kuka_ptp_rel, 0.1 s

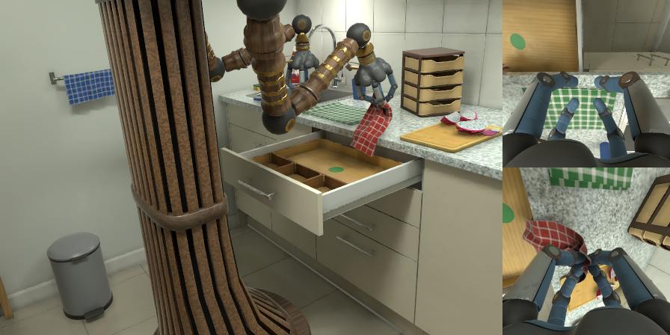R joints -57 30 47 109 -26 -101 42, 723 -44 1024, 44 0 -90, 64 -70 31, 8, tips 0 -15 173, 9 1 171, 2 12 172, -10 -2 171. L joints 57 51 -73 109 55 -114 -8, 638 315 1028, 0 0 -100, -71 71 0, 50, tips 0 35 179, 35 0 179, 0 -35 179, -34 0 179. Torso joints 455. Base. Camera -528 -1169 1413, 47 81 -35, 84 -53 -8

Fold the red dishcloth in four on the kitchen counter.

R: PTP_REL {A1 1.17, A2 1.26, A3 -0.09, A4 -2.29, A5 -0.22, A6 0.03, A7 -0.39}
R: GRIP(0.0)
